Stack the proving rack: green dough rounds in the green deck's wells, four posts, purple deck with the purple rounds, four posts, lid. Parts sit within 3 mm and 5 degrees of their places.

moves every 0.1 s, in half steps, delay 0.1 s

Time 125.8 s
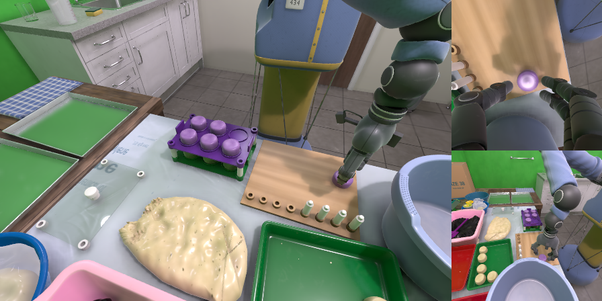C546 R580618336500600500570500572054t500461676i515538678m485537678e494484382

R503532501t500504500i500495499m500496500
R503516501t500505500i500494500m500495500
R501506502
Rt500501500i500499500m500496500
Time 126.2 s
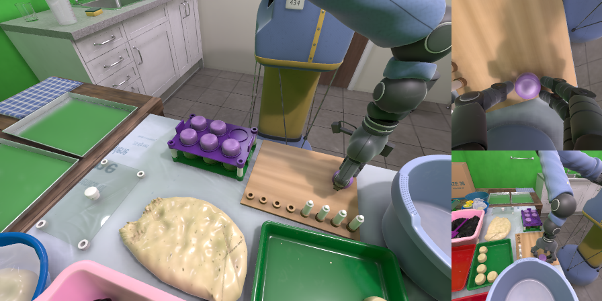C546 R581624336500600500570500572047t500465676i515534678m485534678e494488381

Rt500502500i500498500m500499500
Rt500503499i500497499
Rt500505499i500496499m500498499
R501496502
R501482502
R498466504m500498500
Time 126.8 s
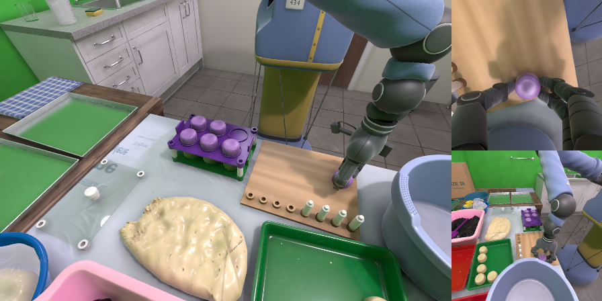C546 R580624336500600500570500572044t500466676i515533678m485533678e494487382

R481458512500502500500e476474515
R458460524500506500500i500496499e454472521
R434462534500510500500e429474530
R418466542500512500500e415478537
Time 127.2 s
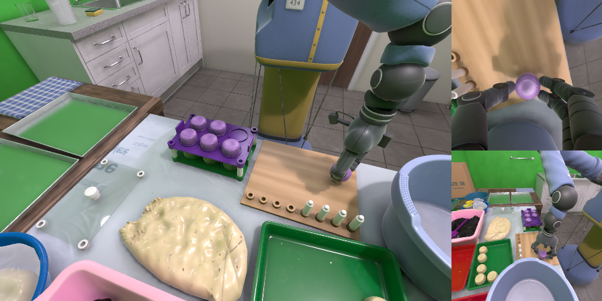C546 R576617338500600500571500570044t500467676i515533678m485532678e489482385

R410468544500514500500e409480543
R408466546503516501500e409480547
R410466544503518501500e413480550
R410466544501518502500
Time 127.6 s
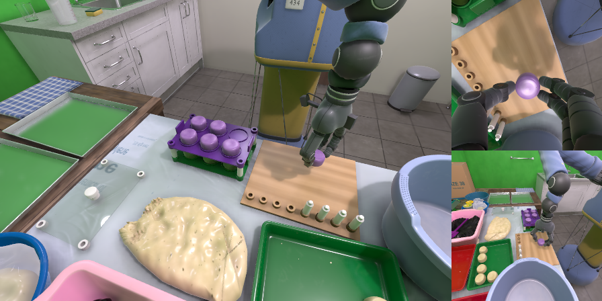C546 R555609348501600500579500562043t500467676i515532678m485532678e465476396

R409468547501518502500
R411468546501518502500
R410466544503518501500e418486565
R410466544503518501500e419486570
